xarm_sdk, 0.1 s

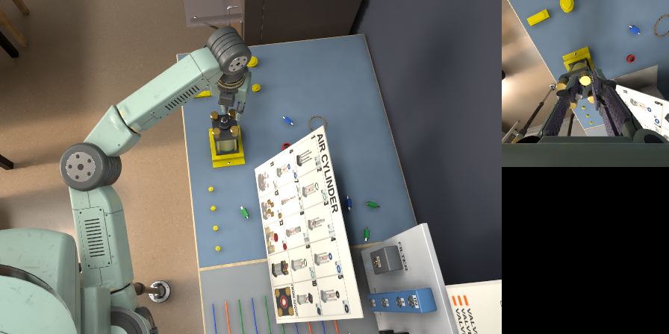R 506 505 1015, 0 0 -100, 94 -35 0, 25. Base. Camera 466 32 1938, 7 32 -95, 99 -14 2
arm.set_servo_cartesian([506.5, 504.9, 1014.8, 179.8, 0.0, 69.7])
arm.set_gripper_position(175)
base.move(0.0, 0.0, 0.0)

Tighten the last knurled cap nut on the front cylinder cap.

arm.set_servo_cartesian([506.8, 504.3, 1025.9, 180.1, 0.3, 100.3])
base.move(0.0, 0.2, 0.0)
